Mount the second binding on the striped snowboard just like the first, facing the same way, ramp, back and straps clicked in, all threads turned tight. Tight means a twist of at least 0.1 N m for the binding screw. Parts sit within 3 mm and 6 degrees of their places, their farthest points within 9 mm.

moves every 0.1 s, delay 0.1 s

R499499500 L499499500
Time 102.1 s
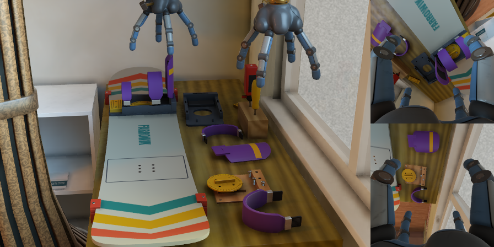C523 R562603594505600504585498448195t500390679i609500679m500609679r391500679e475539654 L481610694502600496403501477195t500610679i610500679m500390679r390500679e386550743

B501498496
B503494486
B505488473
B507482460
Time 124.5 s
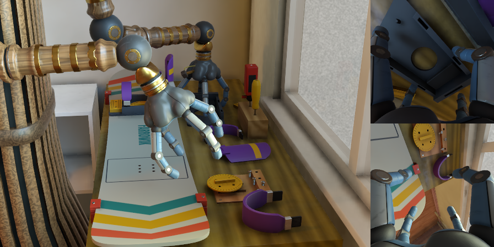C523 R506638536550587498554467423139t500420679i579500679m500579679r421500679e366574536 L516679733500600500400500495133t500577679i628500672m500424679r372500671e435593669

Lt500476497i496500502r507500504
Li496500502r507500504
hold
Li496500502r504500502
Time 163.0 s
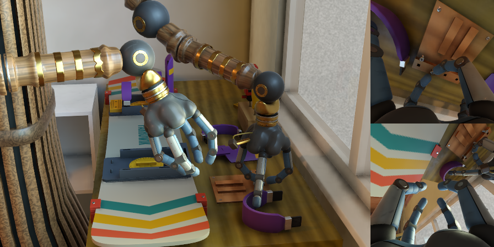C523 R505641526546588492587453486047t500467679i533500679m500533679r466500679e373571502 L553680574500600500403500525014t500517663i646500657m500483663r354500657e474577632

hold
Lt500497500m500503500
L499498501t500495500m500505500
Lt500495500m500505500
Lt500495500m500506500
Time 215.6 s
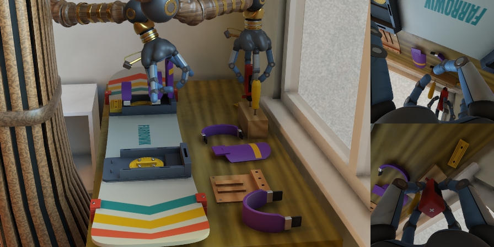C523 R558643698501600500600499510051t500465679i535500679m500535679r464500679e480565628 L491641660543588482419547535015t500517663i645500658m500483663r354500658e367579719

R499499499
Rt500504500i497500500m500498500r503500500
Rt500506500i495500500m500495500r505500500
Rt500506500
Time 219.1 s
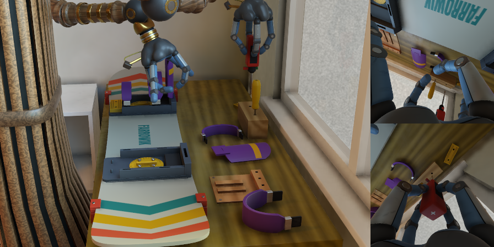C523 R558617699501600500600499510035t500475678i527500678m500529678r473501678e480564630 L491641660543588482419547535015t500517663i645500658m500483663r354500658e367579719

hold
R499494499e500493504 L499495499e502497502
R499487499e500486504 L499488499e502489502
R499479499e501479502 L499481499e502482501
R499474498e502476502 L499476498e501480500
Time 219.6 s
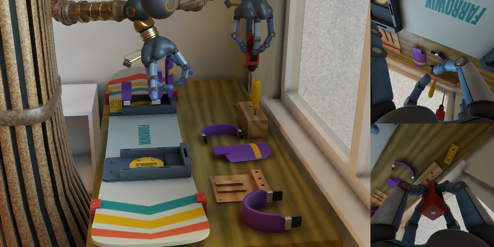C523 R558613699501600500600499510035t500475678i527500678m500529678r473501678e480559630 L491637660543588482419547535015t500517663i645500659m500483663r354500658e367574719

R499471498e502476502 L499473498e501480499
R499474499e502477502 L499475499e501480499
R499478499e502477502 L499479499e501480500
R499478499e502477501 L499480499e501480500
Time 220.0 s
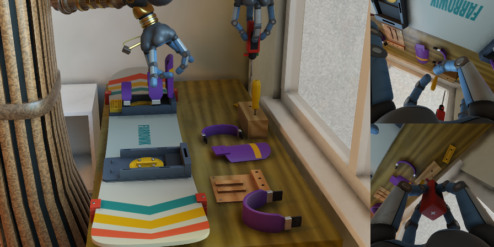C523 R558602699501600500600499510035t500475678i527500678m500529678r473501678e480550631 L491626660543588482419547535015t500517663i645500658m500483663r354500658e367565719

R499477499e502477501 L499480499e501480500
R499478498e501478501 L499480499e501480500
R499482498e501478501 L499483499e501480500
R499489498e501483501 L499490498e501485500
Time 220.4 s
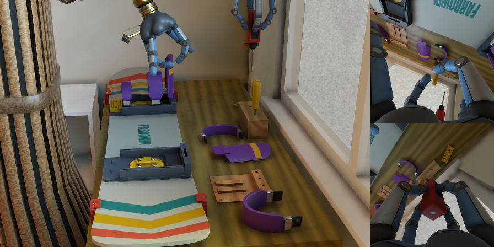C523 R558593699501600500600499510035t500475678i527500678m500529678r473501678e480540630 L491616660543588482419547535015t500517663i645500658m500483663r354500658e367556719

hold
hold
hold
hold
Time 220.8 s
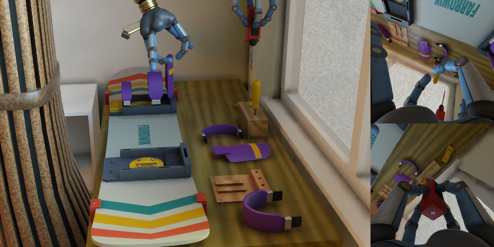C523 R558592698501600500600499510035t500475678i527500678m500529678r473501678e480539630 L491616660543588482419547535015t500517663i645500658m500483663r354500658e367554719

R499497499
R497498496501500499500
R493500490502501497500 L499499499
R487503481505501495500
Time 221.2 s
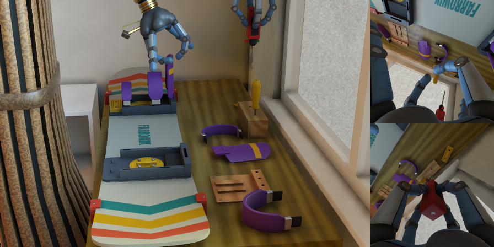C523 R557593697503600501600497509035t500475678i527500678m500529678r473501678e478542628 L491616660543588482419547535015t500517663i645500658m500483663r354500658e367554719

R482505473507502493500
R477507466509503492500e462537460 L499499498500500500500
R474507461510503492500e453535458
R476507456509504493500e454530456
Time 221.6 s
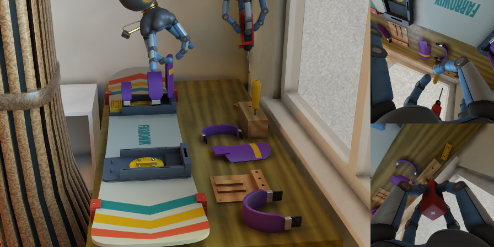C523 R547596684515598514599484504035t500475678i527500678m500529678r473501678e459558611 L491616660543588481419547535015t500517663i645500658m500483663r354500658e367554719

R479505452507507495500e464524453
R483503449506510498500
R486501448505511501500
R488499447504512504500
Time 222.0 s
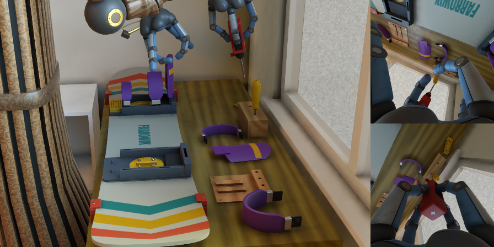C523 R538598660523595521597480486035t500475678i527500678m500529678r473501678e444567590 L491616660543588481419547535015t500517663i645500658m500483663r354500658e368554719

R489498447503513505500
R489498447502513506500
R488499448502513506500
R486500450502512505500
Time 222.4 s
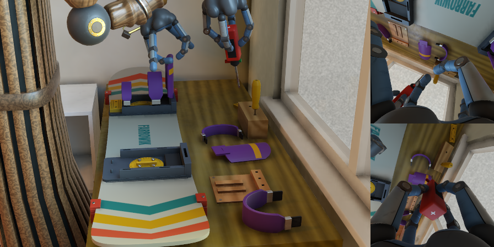C523 R532597637520596522593488466035t500475678i527500678m500529678r473501678e436569575 L491616660543588481419547535015t500517663i645500658m500483663r354500658e368554719

R481503454500510505500
R475507459499507505500
R469511465497504504500
R463514470496502504500e477495462
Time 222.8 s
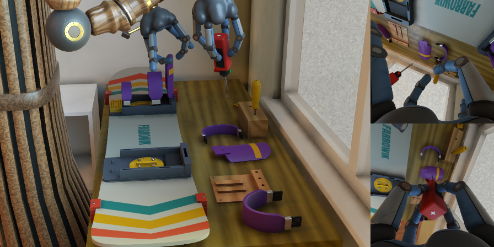C523 R521601622516597519591493458035t500475678i527500678m500529678r473501678e425569561 L491616660543588481419547535015t500517663i645500659m500483663r354500658e368554719

R459516473495501504500t500530480i457499469
R457517474494500504500
R456518474494500504500
R457518474494500504500
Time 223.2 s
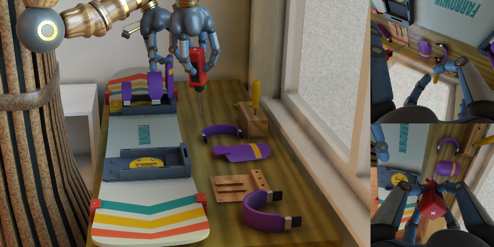C523 R500610609510599510591495458035t500475678i527500678m500529678r473501678e413564544 L491616660543588481419547535015t500517663i645500658m500483663r354500658e368554719

R457518475495500504500e477485466
R458518476495500504500e479483467
R461519478495499504500e480484471
R466520480496499503500e483486477
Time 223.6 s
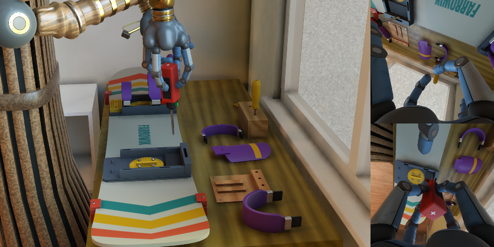C523 R481619599504600503591497459035t500475678i527500678m500529678r473501678e402557530 L491616660543588481419547535015t500517663i645500658m500483663r354500658e368554719

R474520485496500502500e487489483
R482518490497500502500
R490515495
R496511498
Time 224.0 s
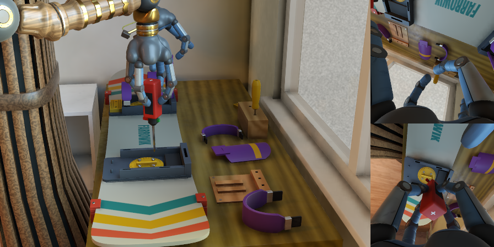C523 R475626596502600499591498459035t500475678i527500678m500529678r473501678e397553525 L491616660543588481419547535015t500517663i645500658m500483663r354500658e368554719

R499505500
R500502500
hold
hold
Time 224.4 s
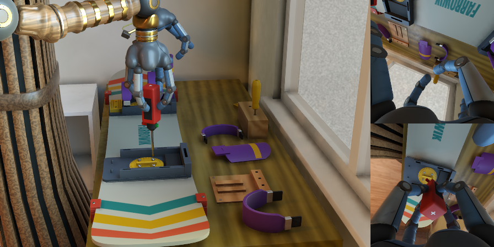C523 R475628596502600500591498459035t500475678i527500678m500529678r473501678e397553525 L491616660543588481419547535015t500517663i645500658m500483663r354500658e368554719

hold
Rm501455467
hold
R499500501
hold
R500499501
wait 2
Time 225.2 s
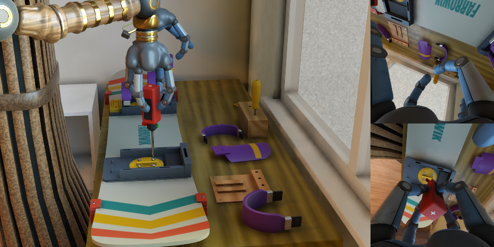C523 R475629596502600500591498459035t500475678i527500678m500529678r473501678e397554526 L491616660543588481419547535015t500517663i645500658m500483663r354500658e368554719

R500500500
R500502500
R500502500
R500502501500500501500
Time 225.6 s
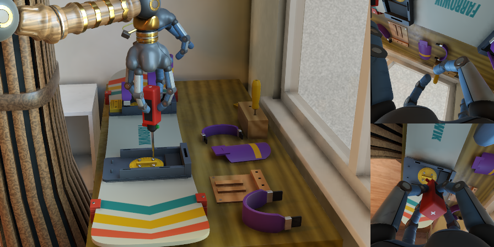C523 R475630596502600500591498459035t500475678i527500678m500529678r473501678e397554526 L491616660543588482419547535015t500517663i645500658m500483663r354500658e368554719

R499502501
R499502500
R499502500
R500503500
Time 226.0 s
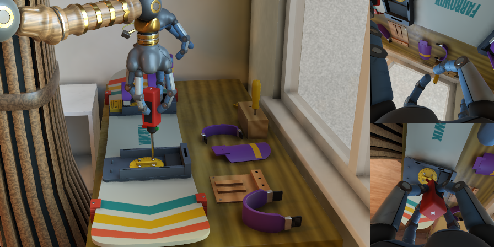C523 R475631596501600500591499459035t500475678i527500678m500529678r473501678e398554526 L491616660543588481419547535015t500517663i645500658m500483663r354500658e368554719

R500504500
R499504500
hold
hold
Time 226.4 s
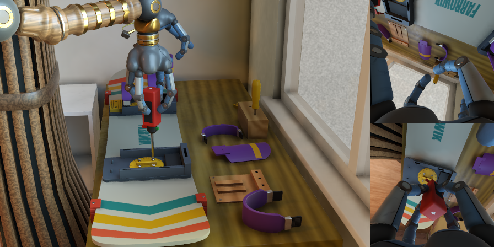C523 R475631596501600500591499459034t500475678i527500678m500529678r473501678e398554526 L491616660543588481419547535015t500517663i645500658m500483663r354500658e368554719

R500504499
hold
hold
hold
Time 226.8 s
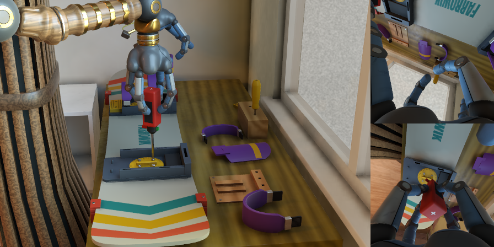C523 R475631596501600500591499459034t500475678i527500678m500529678r473501678e398554526 L491616660543588481419547535015t500517663i645500658m500483663r354500658e368554719

hold
Rt500530481i457501469m500455468
R499504500
hold
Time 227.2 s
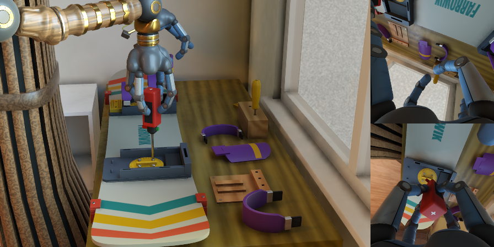C523 R475631596501600500591499459034t500475678i527500678m500529678r473501678e398554526 L491616660543588481419547535015t500517663i645500658m500483663r354500658e368554719

hold
hold
hold
hold
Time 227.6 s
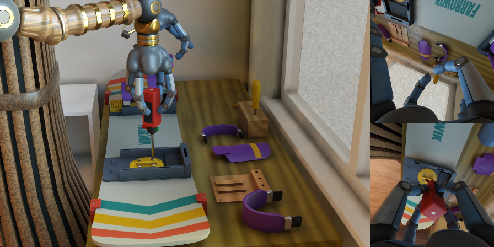C523 R475631596501600500591499459034t500475678i527500678m500529678r473501678e398554526 L491616660543588481419547535015t500517663i645500658m500483663r354500658e368554719

hold
hold
R500504499
hold
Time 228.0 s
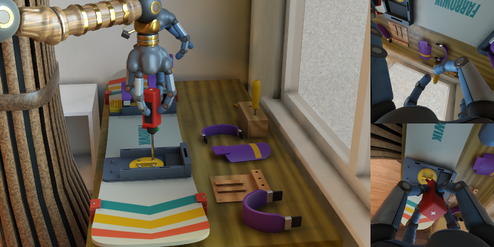C523 R475632596501600500591499459034t500475678i527500678m500529678r473501678e398554526 L491616660543588481419547535015t500517663i645500658m500483663r354500658e368554719

hold
hold
hold
hold
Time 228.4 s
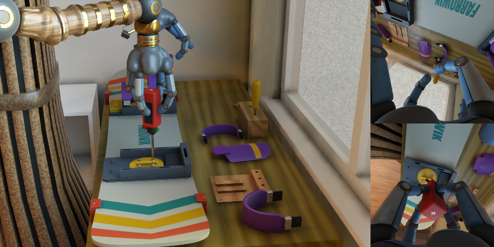C523 R475632596501600500591499459034t500475678i527500678m500529678r473501678e398554526 L491616660543588481419547535015t500517663i645500658m500483663r354500658e368554719

hold
hold
hold
R499503500
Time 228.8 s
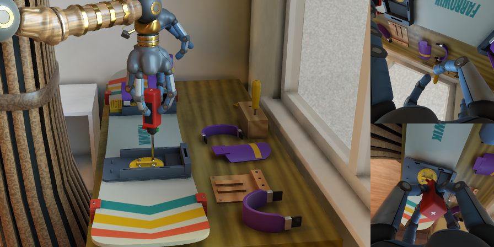C523 R475632596501600500591499459035t500475678i527500678m500529678r473501678e398554526 L491616660543588481419547535015t500517663i645500658m500483663r354500658e368554719

hold
hold
R499503499
hold
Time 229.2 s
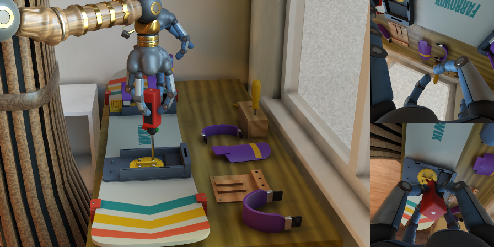C523 R475632596501600500591499459035t500475678i527500678m500529678r473501678e398554526 L491616660543588481419547535015t500517663i645500658m500483663r354500658e368554719

hold
hold
R499504500
hold
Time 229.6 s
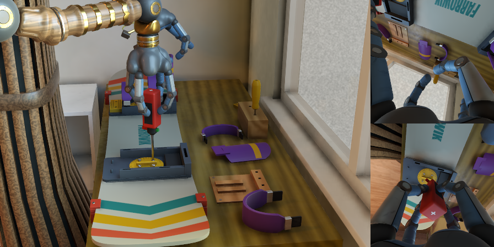C523 R475632596501600500591499459034t500475678i527500678m500529678r473501678e398554526 L491616660543588481419547535015t500517663i645500658m500483663r354500658e368554719

hold
hold
hold
hold
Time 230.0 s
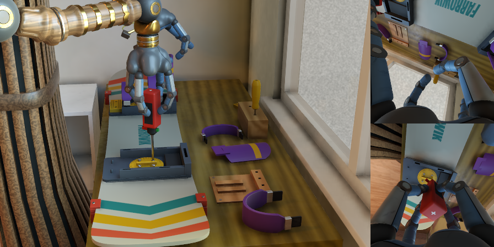C523 R475632596501600500591499459034t500475678i527500678m501529678r473501678e398554526 L491616660543588481419547535015t500517663i645500658m500483663r354500658e368554719

Rt500529482m498455468
hold
Ri456504468m496455468r541497470
hold
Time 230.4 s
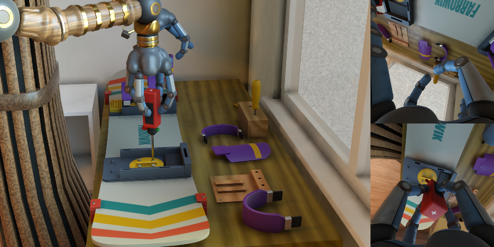C523 R475632596501600500592499460034t500475678i529497678m505529678r475504677e398554526 L491616660543588481419547535015t500517663i645500658m500483663r354500658e368554719

Ri455506468m492455468r540494471
hold
Rt501529482i454509467m488455468r539491472
hold
hold
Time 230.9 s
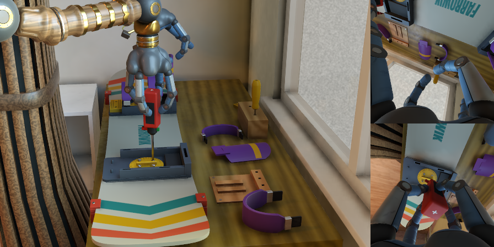C523 R475632596501600500592499461034t500475678i529497678m506529678r475504677e398554526 L491616660543588481419547535015t500517663i645500658m500483663r354500658e368554719

Rt501529482i454510467m487455468r539490472
hold
Rt501529482i454511467r539489472
Rt501529482m486455468
Rt502529482i454512467r539488472
Rt502529482i454512466m486455467
Rt502529482m485455467r539487472
R500503499t502529482i454513466
R500502499t502529482m485455467r539487472
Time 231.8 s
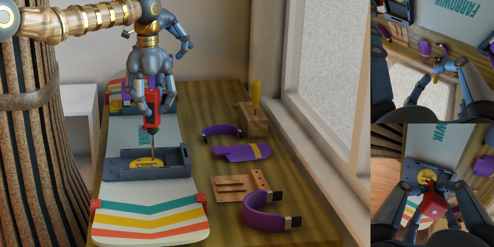C523 R475632596501600500592499461034t500475678i529497678m505529678r475503677e398554526 L491616660543588481419547535015t500517663i645500658m500483663r354500658e368554719

R500500499t502529482i454513466m485455467r539487472
R499498499499501500500t502529482i454514466m485455467
R499497499500498499500t502529482m485455467r539486472e503499496
R500496499500495499500t502529482m485455467r539486471e505498493
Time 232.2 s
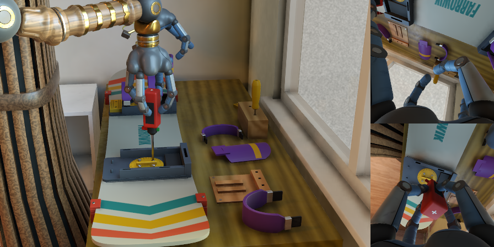C523 R475632596502600500594499466035t500474678i528499678m502529678r474502678e399554525 L491616660543588481419547535015t500517663i645500658m500483663r354500658e368554719

R499495499500493500500t502529482i454513465r540487471
R499493499500494500500t502530481
R498490498t502530482i455511466m490455467r542489470
R496485498500504499500t500532479i457499469m501456469r543501469
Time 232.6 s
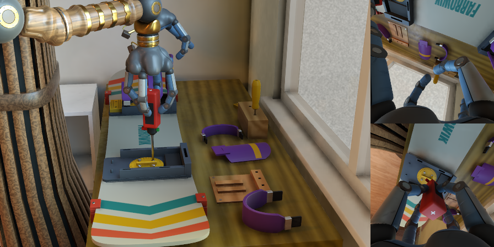C523 R474632596501600500597499475035t500474679i527501678m498529678r472499679e401553523 L491616660543588482419547535015t500517663i645500658m500483663r354500658e368554719

R492482499500508499500
R484481499500511499500
R477492497500510500500
R480501497500508500500
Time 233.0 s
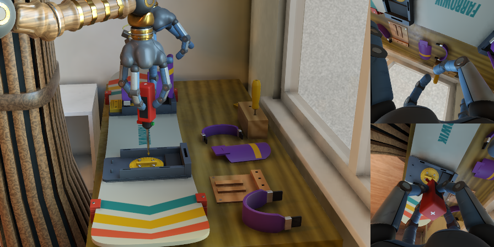C523 R468627595502600500593498464035t500475678i527500678m500529678r473501678e395551522 L491616660543588481419547535015t500517663i645500658m500483663r354500658e368554719

R486503498500506500500e492494495
R493502499 L500500500
R498502499
R500501500500500501500
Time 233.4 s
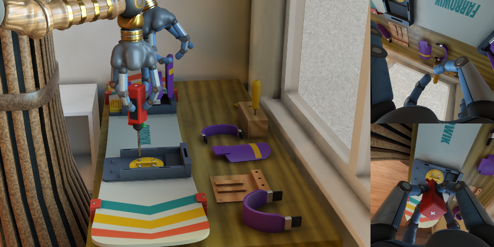C523 R465628595502600500591498459035t500475678i527500678m500529678r473501678e392549520 L491616660543588482419547535015t500517663i645500658m500483663r354500658e368554719

hold
hold
hold
R499500501
R499502501
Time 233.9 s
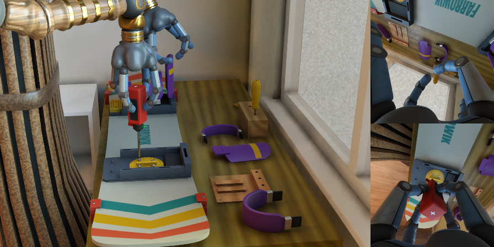C523 R465628595501600500591499459035t500475678i527500678m500529678r473501678e392549520 L491616660543588481419547535015t500517663i645500658m500483663r354500658e368554719

R499503501499500500500
R500503501
R500502501
R499502501
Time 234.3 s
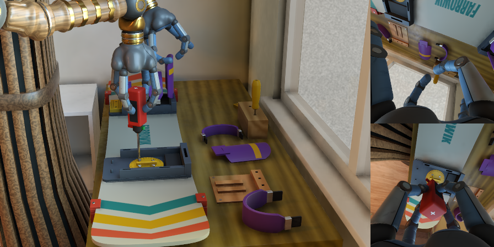C523 R465630595501600499591499459035t500475678i527500678m500529678r473501678e393550521 L491616660543588482419547535015t500517663i645500658m500483663r354500658e368554719

R499502500
R500503500t500531480i457500469r543499469
R500504500
R499505499
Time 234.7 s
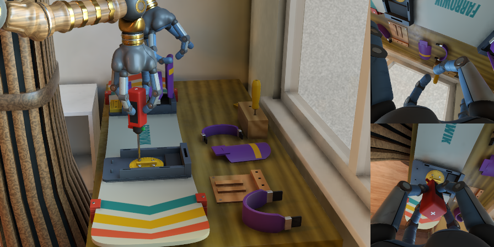C523 R465631595501600499591499459035t500475678i527500678m500529678r473501678e393550521 L491616660543588481419547535015t500517663i645500658m500483663r354500658e368554719

R499505499
hold
hold
hold
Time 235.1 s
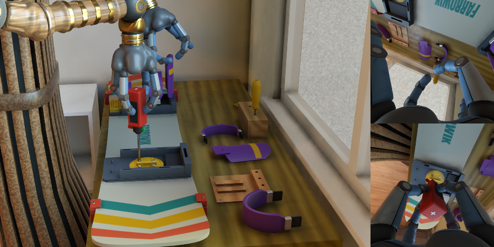C523 R465631595501600499591498459035t500475678i527500678m500529678r473501678e393550521 L491616660543588481419547535015t500517663i645500658m500483663r354500658e368554719

hold
hold
hold
Lt500505504i499500501m500495504r502500502
